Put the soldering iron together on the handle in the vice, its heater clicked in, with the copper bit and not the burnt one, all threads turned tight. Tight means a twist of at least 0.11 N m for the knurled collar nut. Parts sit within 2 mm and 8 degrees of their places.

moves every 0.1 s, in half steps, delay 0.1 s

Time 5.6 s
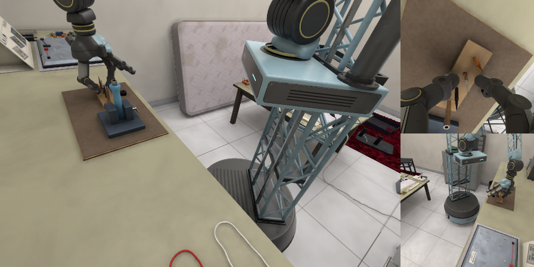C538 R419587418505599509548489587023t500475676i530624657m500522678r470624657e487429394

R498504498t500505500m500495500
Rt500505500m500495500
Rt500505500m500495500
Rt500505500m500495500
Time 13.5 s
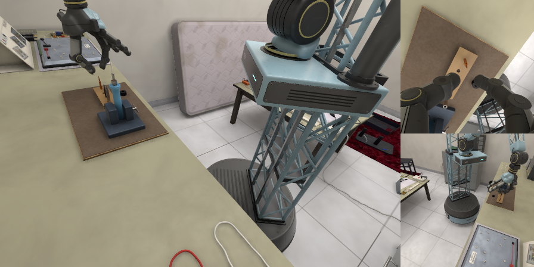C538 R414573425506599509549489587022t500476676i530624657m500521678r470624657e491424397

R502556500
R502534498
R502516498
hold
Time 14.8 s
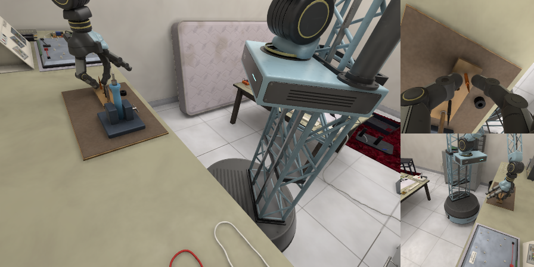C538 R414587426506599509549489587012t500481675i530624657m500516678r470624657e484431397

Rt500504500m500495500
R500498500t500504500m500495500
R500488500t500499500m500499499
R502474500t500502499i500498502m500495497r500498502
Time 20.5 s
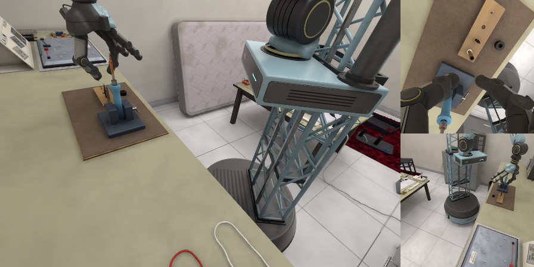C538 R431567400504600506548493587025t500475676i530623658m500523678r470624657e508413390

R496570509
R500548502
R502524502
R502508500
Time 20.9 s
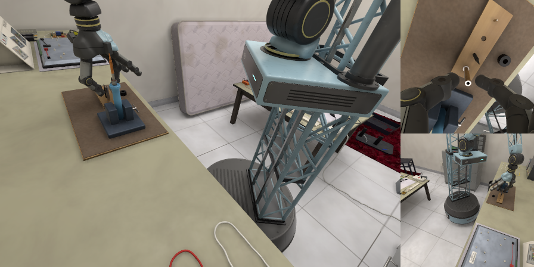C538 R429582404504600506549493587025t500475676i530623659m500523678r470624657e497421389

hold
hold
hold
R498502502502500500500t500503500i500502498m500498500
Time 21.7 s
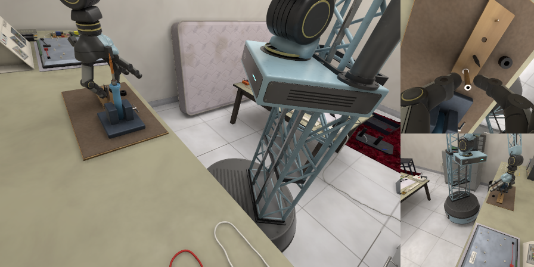C538 R429583404504600507549492587018t500479676i530622659m500520678r470624657e496422388

Rt500505500m500496500
Rt500505500m500496500
R500498500t500505500m500496500
R500488500t500505500m500496500
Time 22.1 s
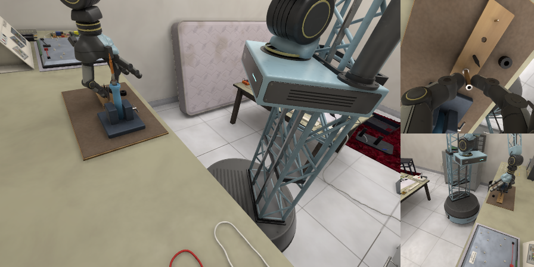C538 R429583404504600507549492587008t500484676i530622659m500516678r470624657e496422388

R500474500t500501499m500498499
R500452500t500503498i500501499m500493497r500496503
R501430496t500506497i500496503m500489495r500493506
R510406486i500492506r500492506
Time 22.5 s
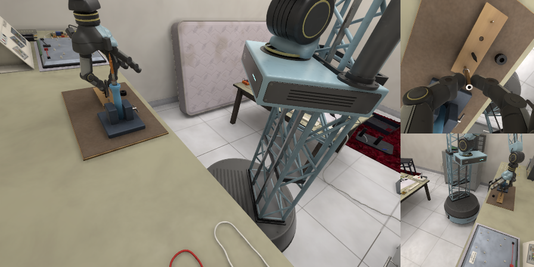C538 R429576404503600507549492587006t500485676i530621660m500515678r470622659e500419389

R520388474t500507497i500492506m500489496r500492506
R531380458i500495504m500490496r500492506e590444514
R537382448i500499501r500492505
R540384444r500492505
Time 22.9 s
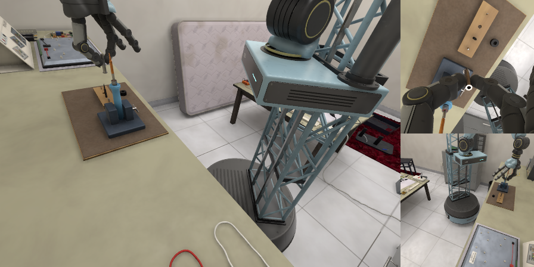C538 R434552397503600507549493587005t500486675i530609670m500514677r470613666e516408391

R542392441i500499500r500492505
R544418439r500492505
R542448439r500492505
R532476451r500491504
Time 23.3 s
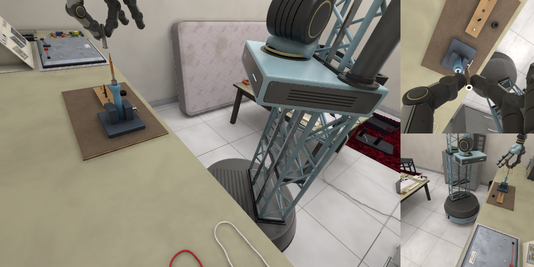C538 R443531384503600507549493587005t500486675i530604673m500514677r470603672e535399395

R522494467
R511502484r500495502
hold
hold
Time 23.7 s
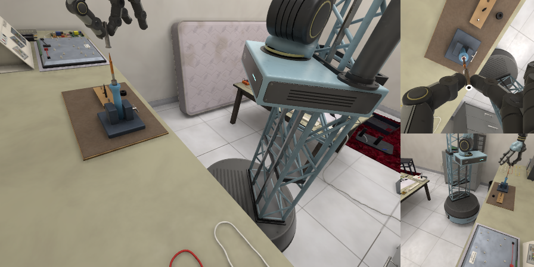C538 R447530378503600507549492587005t500486675i530602674m500514677r470595676e540398395

hold
R500508500
R500516498
R500524498502500500500
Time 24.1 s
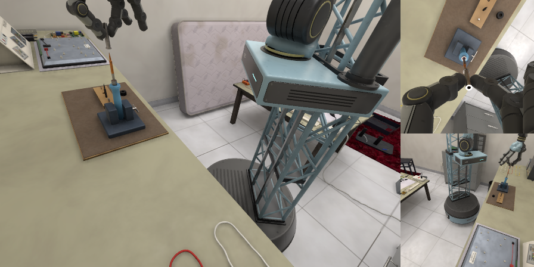C538 R447531378503600507549492587005t500486675i530602674m500514677r470595676e539398395

R500528500
R500526500
R500518500
R500510500
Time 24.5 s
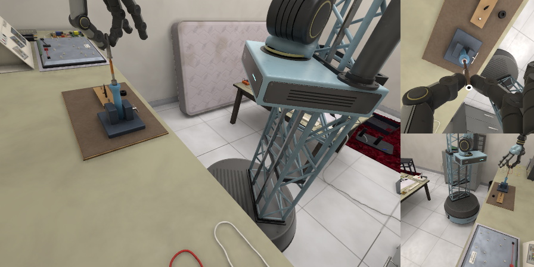C538 R447536378504600508549491587005t500486675i530602674m500514677r470594676e536399392

hold
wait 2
R500502502
R502504502
R502508500
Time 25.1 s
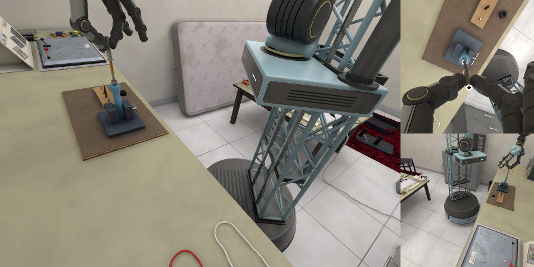C538 R447537378504600508549491587005t500486675i530602674m500514677r470594676e535399392

R500510500
hold
hold
hold
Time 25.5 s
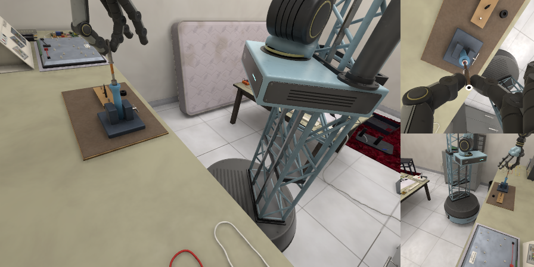C538 R447539378504600508549491587005t500486675i530602674m500514677r470594676e535400391

hold
R500510500
R500520500
R500530500
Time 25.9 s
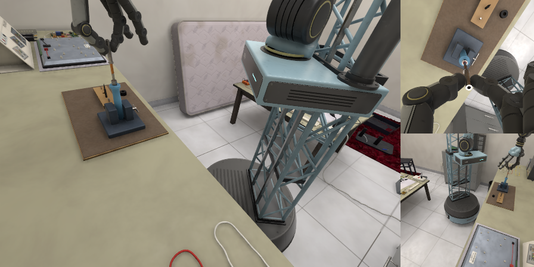C538 R447540378504600508549492587005t500486675i530602674m500514677r470594676e534400391

R500538500
R502540502
R500536500t500505498i500505497m500492497
R500524500t500502499i500502499m500497499
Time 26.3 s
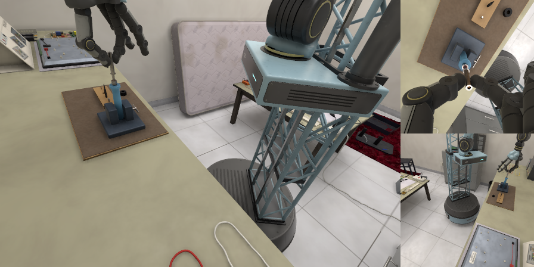C538 R447547378504600508549491587005t500486675i530602674m500514677r470594676e530402388

R500516500t500499500i500501500m500501500
Ri500499501
Rt500499500m500501500
Rt500499500
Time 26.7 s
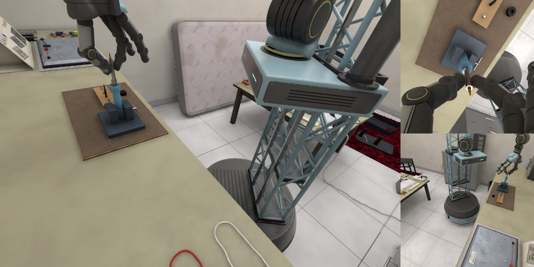C538 R447551378504600508549491587008t500485675i530603673m500516678r470594676e528403387

Rt500495500i500504498m500503500r500506498
Rt500490500i500509494m500507500r500513493
Rt500491500i500514490m500507500r500519489
Rt500494500i500517487r500518489
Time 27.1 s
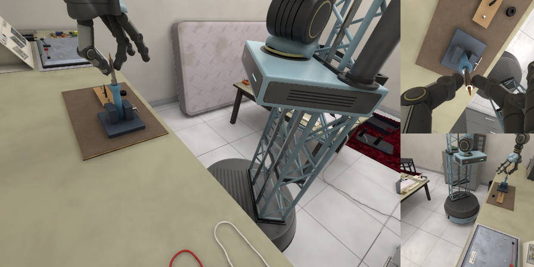C538 R447551378504600508549491587014t500481676i530604673m500518678r470600674e528403387

Ri500514489m500502500r500516489
R496500503t500497500i500510492m500503500r500511492
R485500509t500494500m500505500
R473502519500496500500i500503497r500504497
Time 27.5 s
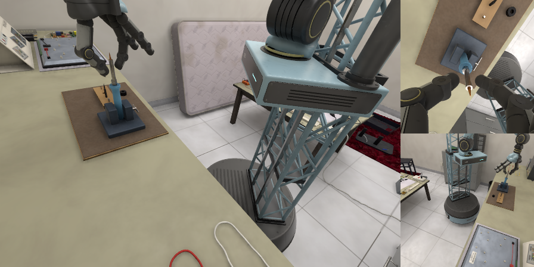C538 R447551378504600508549491587025t500475676i530621660m500523678r470621661e528403387

R460508536500490500500r500502498
R462520556498474500500
R475536572498454500500
R485542582496440503500
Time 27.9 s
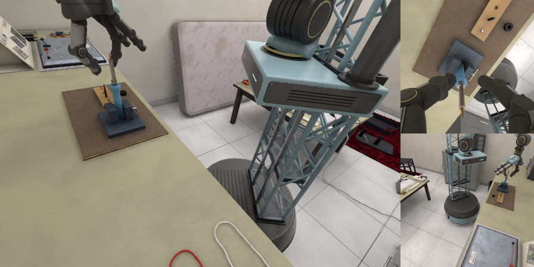C538 R439553386503600508540492591035t500470676i530624657m500528678r470624657e522406389

R491544581496436501500
R492544579498436500500
R492544577498438500500
R492542577498440500500
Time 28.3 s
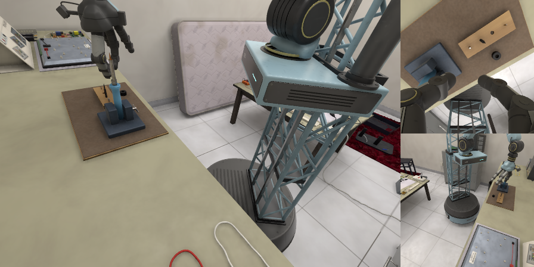C538 R437563403500600506494494600035t500469676i530624657m500528678r470625657e514407398

R490540577498440500500
R491546571498444500500
R493554558498454500500
R496558542498468500500
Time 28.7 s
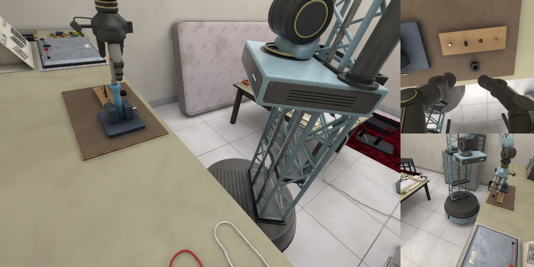C538 R435573419498600504451496587035t500469676i530624657m500528678r470625657e506411411

R498544521
R499526506
R502512502500500500500
hold
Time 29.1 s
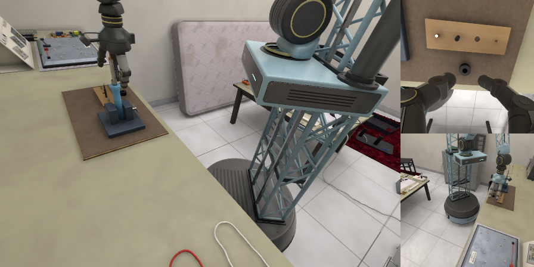C538 R434582425498600502439497579035t500469676i530624657m500528678r470625657e498416417

hold
R500498498
hold
hold
